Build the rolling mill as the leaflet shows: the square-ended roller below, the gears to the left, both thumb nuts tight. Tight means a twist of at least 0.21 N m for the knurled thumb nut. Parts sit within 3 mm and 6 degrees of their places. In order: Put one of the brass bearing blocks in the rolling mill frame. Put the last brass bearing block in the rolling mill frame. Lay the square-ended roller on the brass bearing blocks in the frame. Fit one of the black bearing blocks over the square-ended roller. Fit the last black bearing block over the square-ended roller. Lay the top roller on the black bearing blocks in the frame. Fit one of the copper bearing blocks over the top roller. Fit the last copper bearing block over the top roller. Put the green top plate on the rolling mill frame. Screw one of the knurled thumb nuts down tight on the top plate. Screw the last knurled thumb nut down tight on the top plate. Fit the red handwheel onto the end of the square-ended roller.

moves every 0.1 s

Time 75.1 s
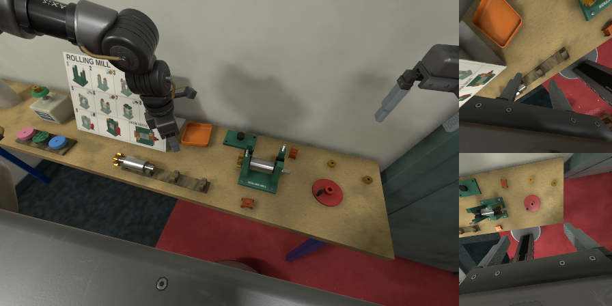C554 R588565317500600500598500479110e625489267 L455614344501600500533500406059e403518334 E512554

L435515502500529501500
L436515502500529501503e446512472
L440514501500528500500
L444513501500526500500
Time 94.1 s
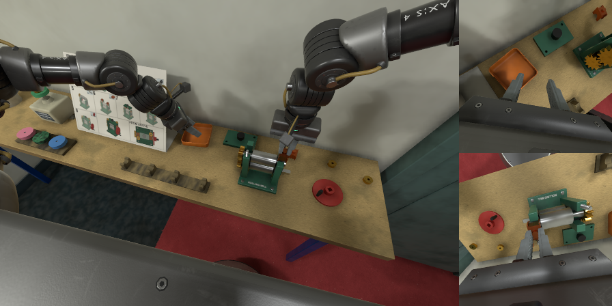C554 R540613334500600500404499529013e585508307 L470627369544587524548500412047e386545330 E512554

R500505501500499499500
R500507501499499498500
R500506500499500498500
R500506500499500498500
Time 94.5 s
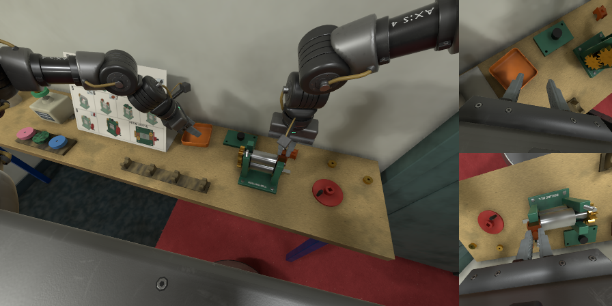C554 R541615335501600499404502528013e583510308 L471627369544587524548500412047e386545330 E512554

R500507500500500498500
R500508500
R500509499
R501510499500500502500
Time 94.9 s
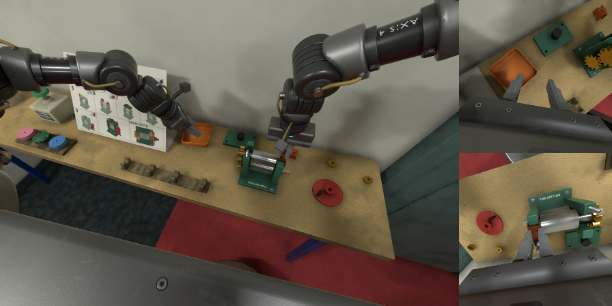C554 R540619335503600499404503528013e582512310 L471627369544587524548500412047e386545330 E512554

R501509500501500503500
R501505500
hold
hold
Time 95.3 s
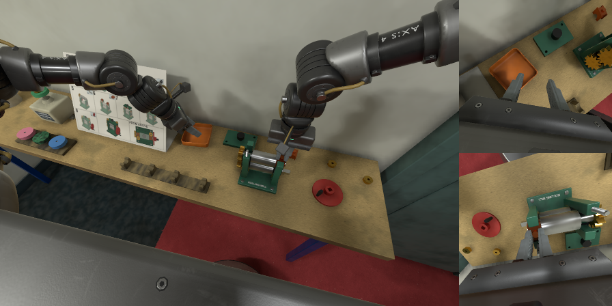C554 R540621335500600500404500528013e584514310 L470627369544587524548500412047e386545330 E512554

R500500499500500499510
R500500500500500500507
hold
hold
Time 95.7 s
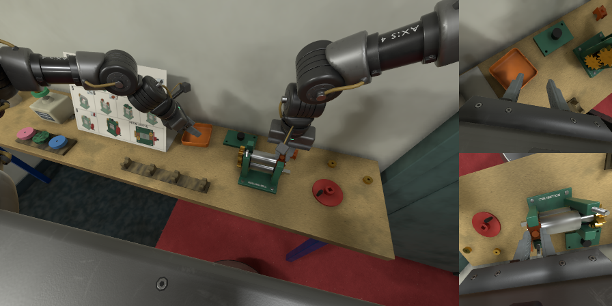C554 R541621335500600500404500528020e584514310 L470627369544587524548500412047e386545330 E512554

R500498499
R500490499
R500480500
R502470503501499499500
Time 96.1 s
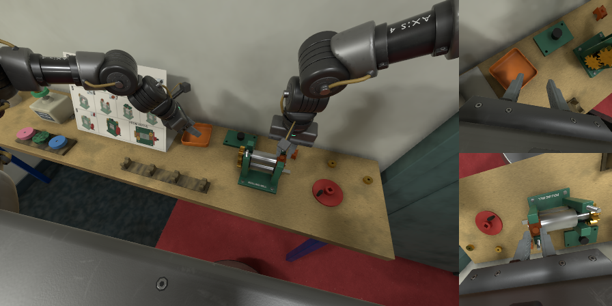C554 R541616335501600500404501527020e584512309 L471627369544587524548500412047e386545330 E512554

R506465507503496499504e501472486
R515472518508490498500
R524487529513484498508
R530508538517480499500e527511498
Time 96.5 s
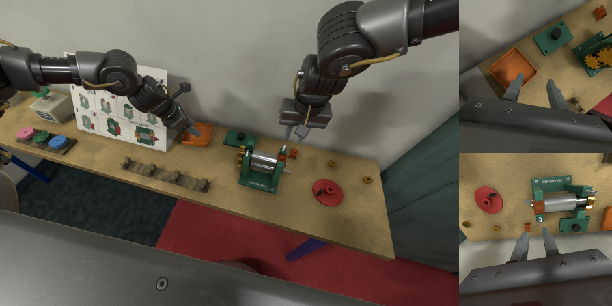C554 R548607344502599514401500511028e587503304 L471626369544587524548500412047e386545330 E512554

R533524540518480499500e537530503
R529533536517482500500e542544505
R523534529514485501504e543551503
R516534520511488501500e532547502
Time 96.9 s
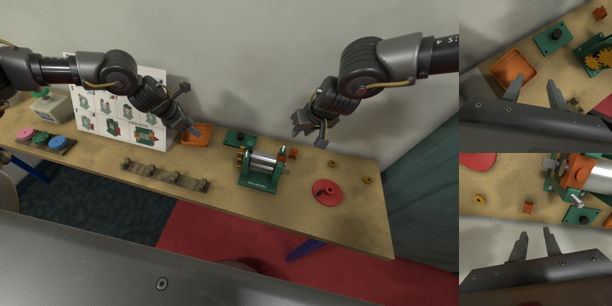C554 R558620358495594535401500486032e603518305 L470627369544587524548500412047e386545330 E512554

R511533514508492501500
R506533510505495501500
R504533507504496501500e510533502
R503532503
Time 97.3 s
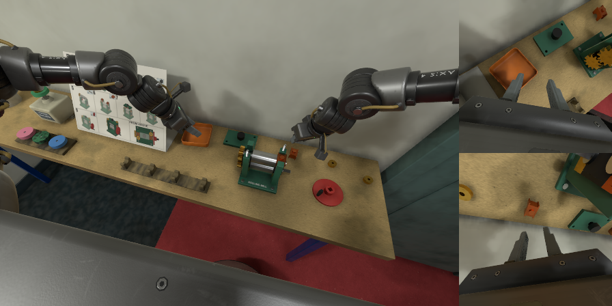C554 R562633362492591541402501479032e610532306 L471626369544587524548500412047e386545330 E512554

R502529501
R500521500
R499515500
R499507499
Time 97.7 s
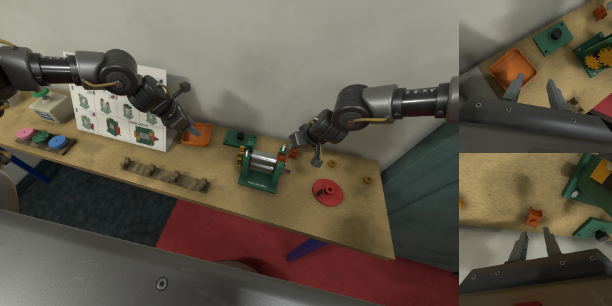C554 R562642362491591541402500479032e610541307 L470626369544587524548500412047e386545330 E512554

hold
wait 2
R500500500
hold
hold
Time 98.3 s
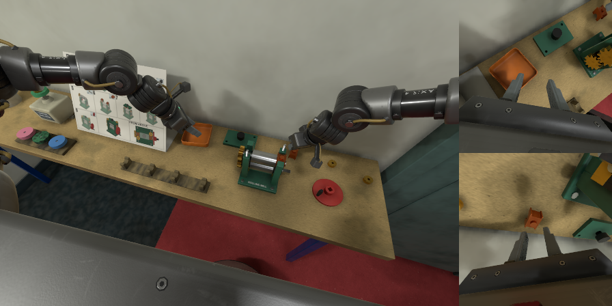C554 R561642362491591541402500479032e610541307 L471626369544587524548500412047e386545330 E512554

hold
R501505501
R501511501500501500500e502515500
R501512501e504517498
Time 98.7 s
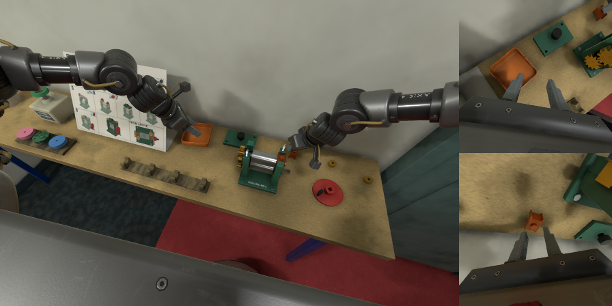C554 R562645362492591541402500479032e610544307 L471626369544587524548500412047e386545330 E512554

R501509501e503514500
R500505500
hold
hold
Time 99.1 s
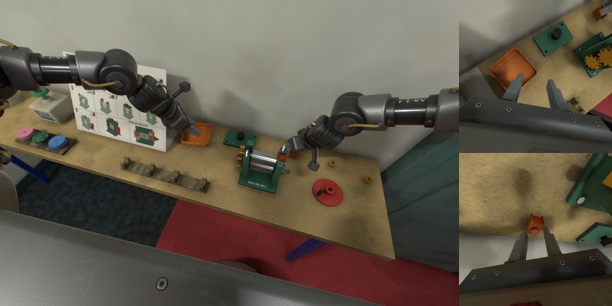C554 R562647362492591541402500480032e611547307 L470626369544587524548500412047e386545330 E512554

R500499500500500500468
hold
hold
hold
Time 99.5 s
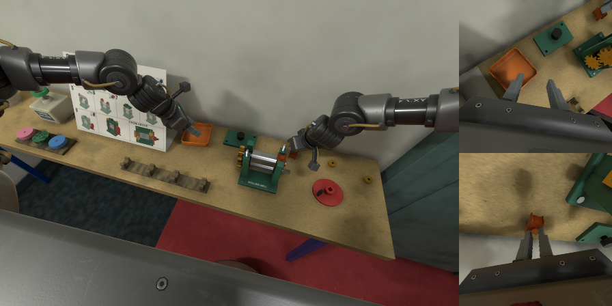C554 R562647362492591541402500480013e611547307 L470626369544587524548500412047e386545330 E512554

R500500500
hold
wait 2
R500490500
R500478500
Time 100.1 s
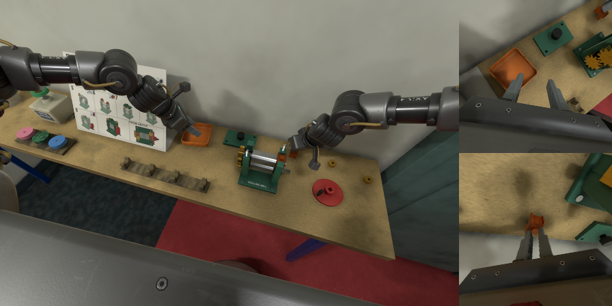C554 R562644362492591541402500479013e611546306 L470626369544587524548500412047e386545330 E512554

R500467500
R499461499
R496459498
R492460497
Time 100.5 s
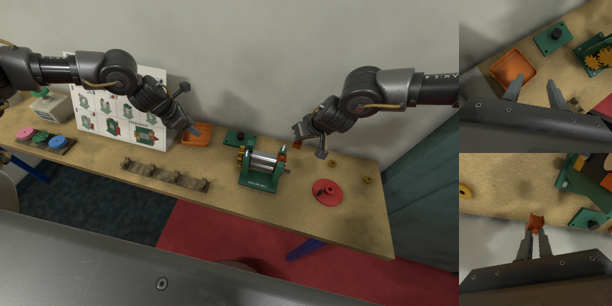C554 R561628362492591541402500480013e612536305 L470626369544587524548500412047e386545330 E512554

R486462495500499500500
R478463491500498500500e488471500
R465466486500497500500e479471504
R454467482500497500500e470472507
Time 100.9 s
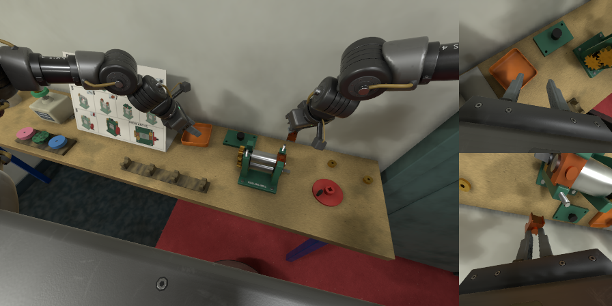C554 R549614357490591541403500476013e607524305 L470626369544587524548500412047e386545330 E512554

R447471479500496500500e464474508
R445474478500496500500
R447477479500496500500
R453480482500496500500
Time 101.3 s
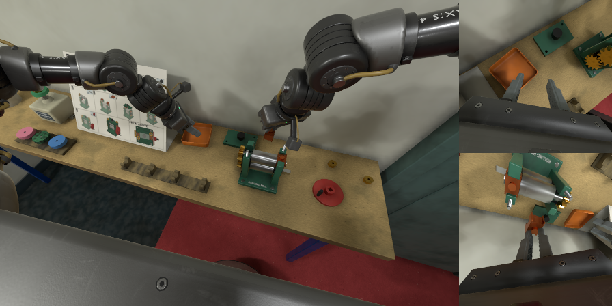C554 R528603349488591541404501471013e592514308 L471626369544587524548500412047e386545330 E512554

R460484484
R468490487500498500500
R479503491500498500500
R489514495
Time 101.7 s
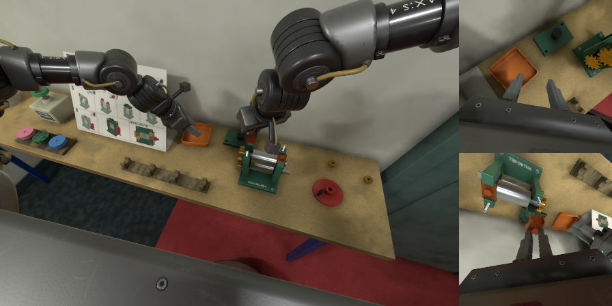C554 R516601344487591540405501468013e580511310 L471626369544587524548500412047e386545330 E512554

R496521498
R500522500
R501519500e499512505
R500515499e499510504
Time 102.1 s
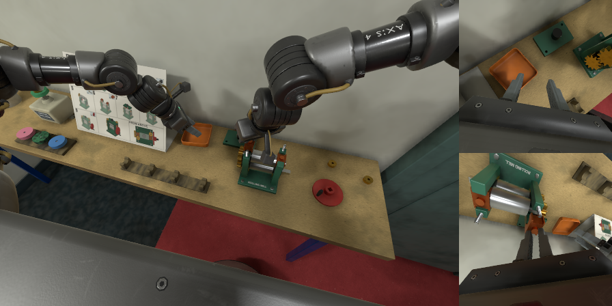C554 R515610344487591540405500468013e578518312 L470626369544587524548500412047e386545330 E512554

R500508499e499505502
Re500501500
hold
hold
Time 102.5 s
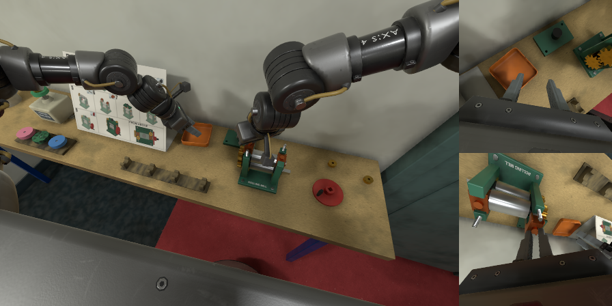C554 R515611344487591540405500468013e577518313 L470626369544587524548500412047e386545330 E512554

hold
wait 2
R499503501
R499506501
R500507500500500502500
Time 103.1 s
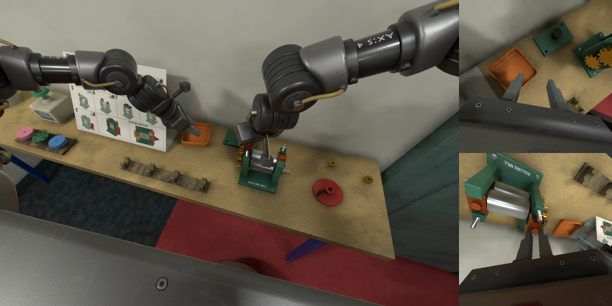C554 R515613344487591540405500468013e577520313 L470626369544587524548500412047e386545330 E512554

R500507500501500504500
R500508500
R501509500
R500509499499500499500
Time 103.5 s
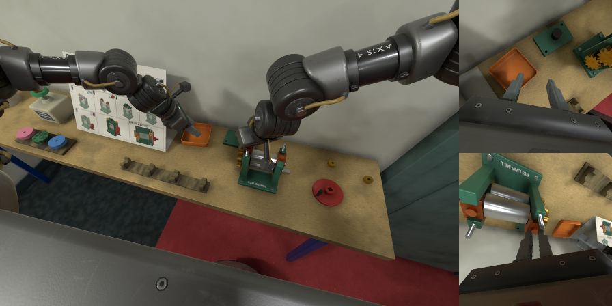C554 R515617344484590541405497468013e579523314 L470626369544587524548500412047e386545330 E512554

R499509499499500497500
R499506500
R500502500
hold
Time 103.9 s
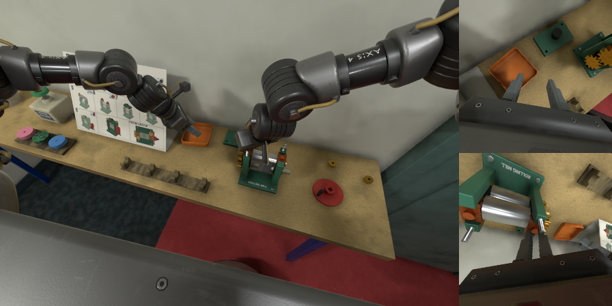C554 R515619344486591540405500468013e577525315 L471626369544587524548500412047e386545330 E512554

hold
R500500499500500500510
R500500499500500500507
hold
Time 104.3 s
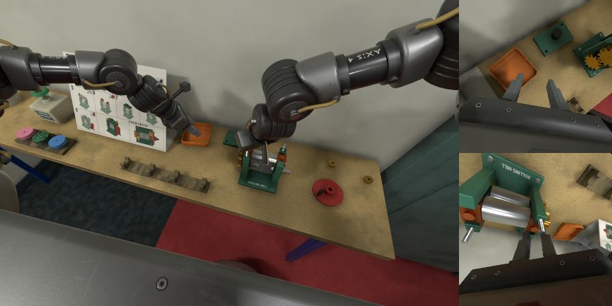C554 R515619344486591540405499468020e578525315 L471626369544587524548500412047e386545330 E512554

R500500500
R500494500
R500484500
R503473500500499500500 L505500501
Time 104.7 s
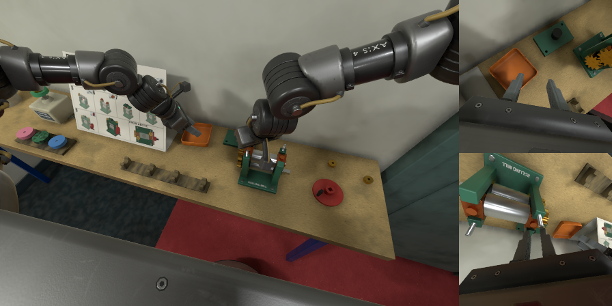C554 R515615344486591540405499468020e578523314 L471626369544587524548500412047e386545330 E512554

R509465499499497499500 L513500502
R523468497497493499504e529475486 L525501505
R541482495495488498500e548485483 L538502508
R556496494494483498507e560497480 L548503511
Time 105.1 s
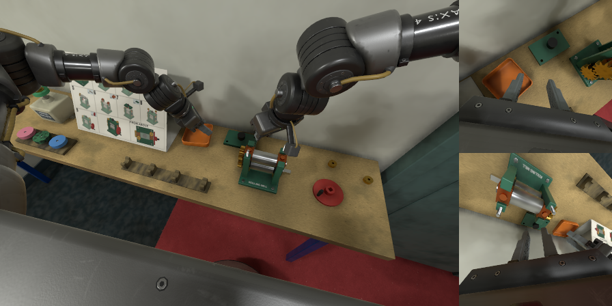C554 R527604343483593534410500456027e590514309 L483627372544587524548500412047e395546335 E512554

R564506493493481497500 L556504513
R566510492494480496503 L556503513
R564512491494480495500 L549502511
R564511491494480495504 L541504509
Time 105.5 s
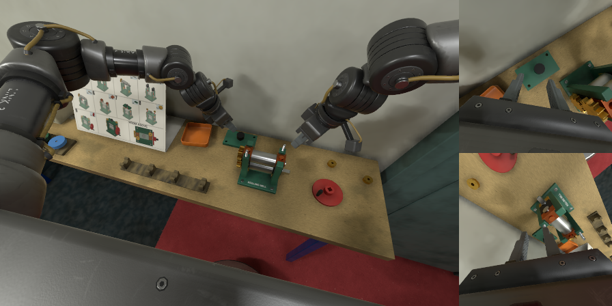C554 R553609339481596520426499432034e613517299 L504629377544587523548500412047e415547343 E512554

R563511492494480494500e535503476 L532508507
R564511492495480494503e528500477 L522514505
R565511493496480493500 L511520503
R565511493496480493503 L503521501
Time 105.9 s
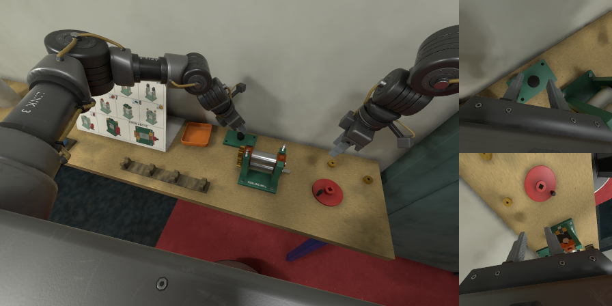C554 R580613336485599509448500414040e627518289 L512635378543587524548500412047e426552345 E512554

R566510493496480493500e521510483 L499516501
R566510493497480493503e521516484 L499510500
R565511493498480492500e518514486 L500504500
R561514494498482492500e514516490
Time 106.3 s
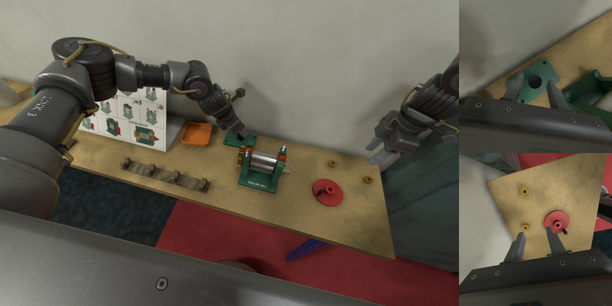C554 R608618334494600501474500403043e636523282 L512639379544587524548500412047e426555345 E512554

R552519496499484493500e512518492 L500500499
R538525497499488495503
R523528498500493497500
R510525500500497498500
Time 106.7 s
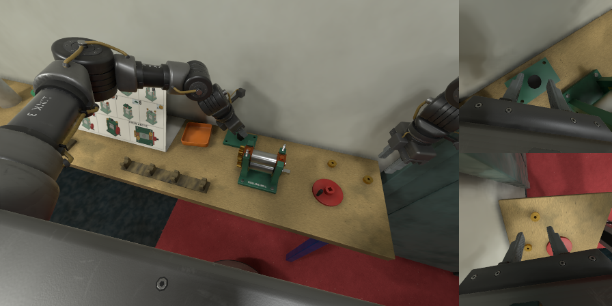C554 R622628332499600500488499401046e639530280 L512639378544587524548500412047e426555345 E512554

R504520499
R500512500
hold
R499501500
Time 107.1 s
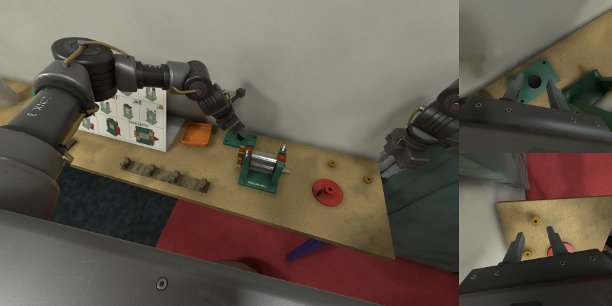C554 R623632332500600499489499401046e639534281 L512639379544587524548500412047e426555345 E512554

L500500500
R500500500
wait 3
L500506500
L501512500
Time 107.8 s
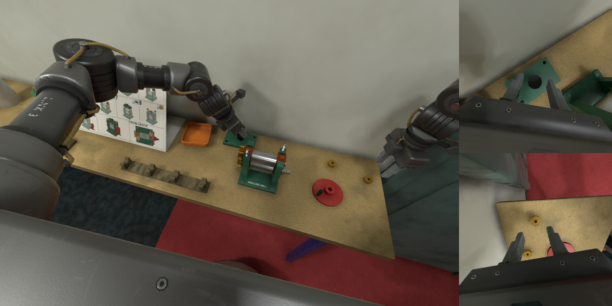C554 R623632332500600499489499401046e639534281 L512641379544587524548500412047e427556345 E512554

L501516500500500499500
L501515500
L500513500
L500510500
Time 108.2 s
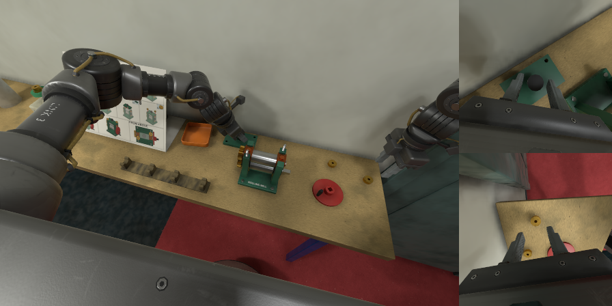C554 R623632332500600499489499401046e639534281 L513646379544586524548499412047e428560344 E512554

L499506500
hold
hold
L500499499500500500460
L500499500500500500460
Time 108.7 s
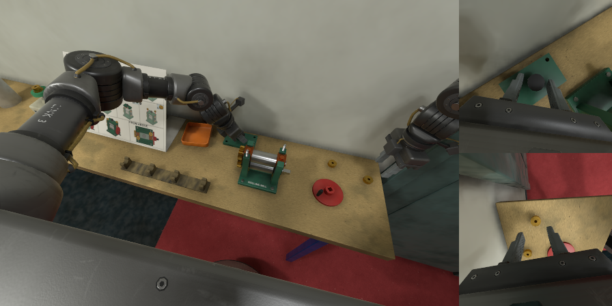C554 R623632332500600499489499401046e639534281 L512647378544586524548500412047e427561344 E512554

L500500500500500500460
L500500500
L500500500500500500468
L500500500
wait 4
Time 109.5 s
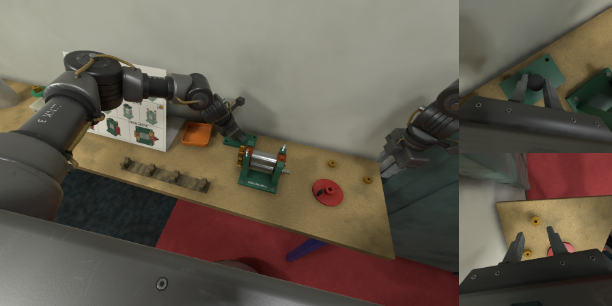C554 R623632332500600499489499401046e639534281 L512647379544586524548500412031e428561344 E512554

R500508500 L500489500e499490501
R500517500 L500478500e499483502
R500523499 L502464501e496475502
R500523499 L501454499
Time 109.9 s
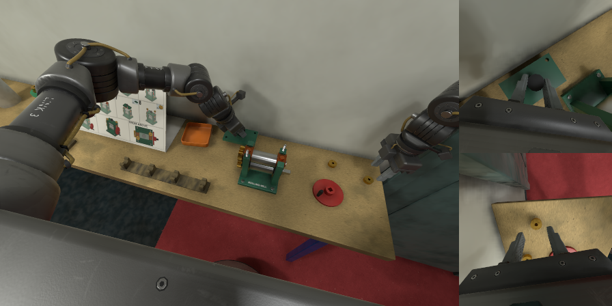C554 R623640332500600499489499401046e639537282 L512639378544587523548499412031e427556344 E512554

R500519498 L501452495
R500514498 L503454492
R499507499 L505457487
L508457481
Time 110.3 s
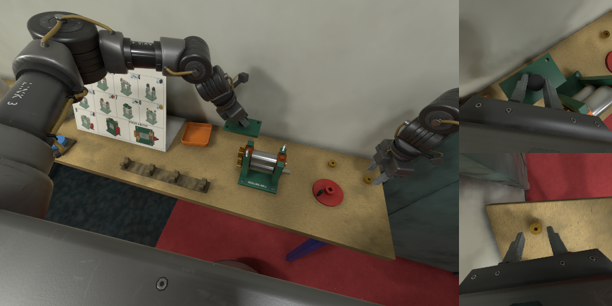C554 R622645332500600499489499401046e638541283 L514621374544587524548500412031e425544344 E512554

R500500499 L513458469
L518458458
L521460450
L522464448e523470497
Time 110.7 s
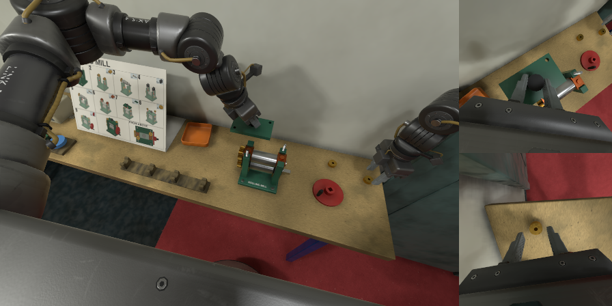C554 R623645332500600499489499401046e638542283 L521606357544587524548500412031e429534344 E512554

L520469453e524472496
L517474459e524475495
L513482467e522481495
L510490474e519488496
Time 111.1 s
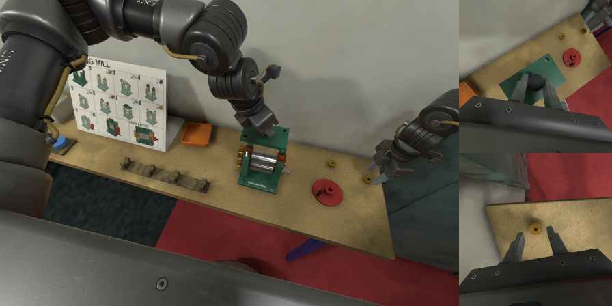C554 R622645332500600499489499401046e638542283 L527598342544587524548500412031e439524342 E512554

L507503483e513499499
L503513492
L500516498
L499512500
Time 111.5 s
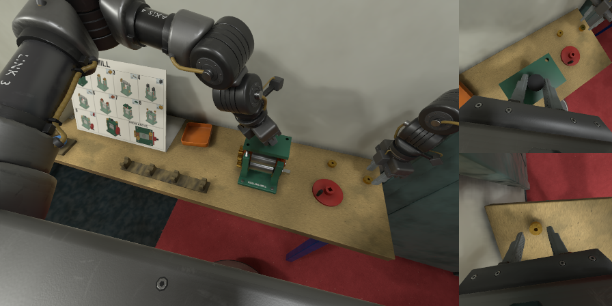C554 R622645332500600499489499401046e638542283 L529604339544587524548499412031e443526343 E512554

L499505499
R500499499 L499500498
hold
hold
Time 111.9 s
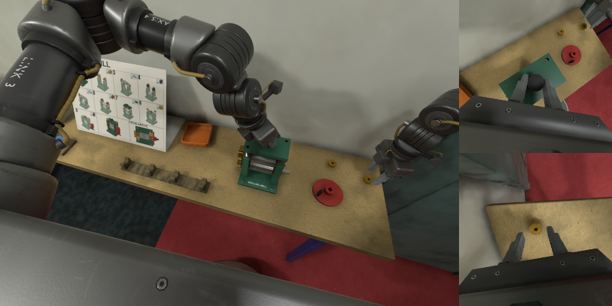C554 R623645332500600499489499401046e638542283 L529605339544587524548500412031e443528343 E512554

hold
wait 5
R499499499
hold
hold
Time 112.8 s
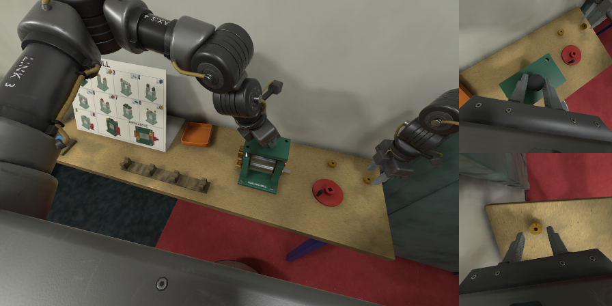C554 R622645332500600499489499401046e638542283 L529605339544587524548500412031e443528343 E512554

hold
R500507499501499500500 L499499499501500499500
R500515498 L499501498
R500518498 L499503498
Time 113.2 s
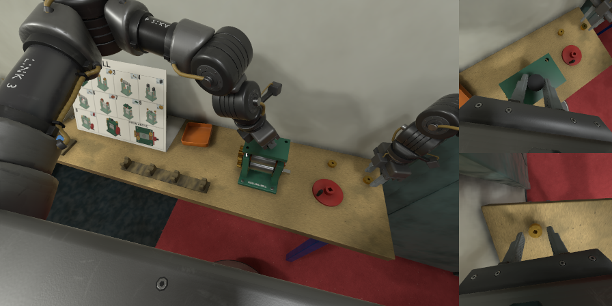C554 R622649332500600500490500401046e638544283 L529606339545586524548500412031e443529343 E512554

R499515499500500500460 L500504499
R499508499500500499460 L500507499
R499502499500500500460 L499510499
R499499499501500500471 L499511499
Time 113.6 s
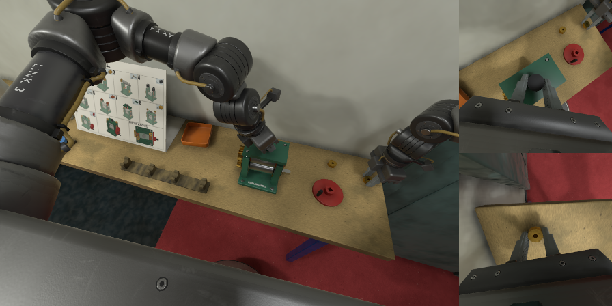C554 R622652332500600500490500401028e638546284 L529611339545586524548500412031e443532344 E512554

L499509499
L500504499
R500499500
hold
